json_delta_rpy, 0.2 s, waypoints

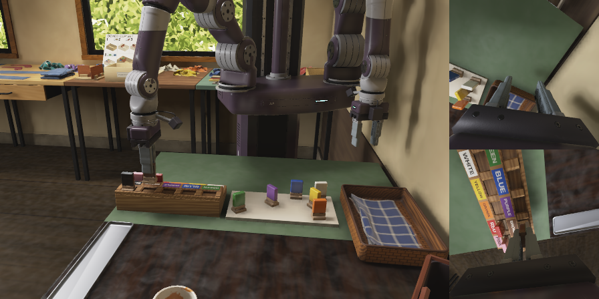R 283 -483 125, 1 0 -100, 94 -35 1, 12. L 276 159 147, 0 0 -100, 5 100 0, 50. Base. Camera 1214 -479 525, -91 20 -36, 21 98 0

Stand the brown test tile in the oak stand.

{"right": {"position": {"x": -0.8, "y": -3.5, "z": -9.2}, "rotation": {"roll": -0.3, "pitch": 0.0, "yaw": 0.0}, "grip": 0.09}, "left": {"position": {"x": 0.1, "y": 0.3, "z": -0.1}}, "base": {"forward": 0.2, "left": 0.0, "turn_left": 0.0}}
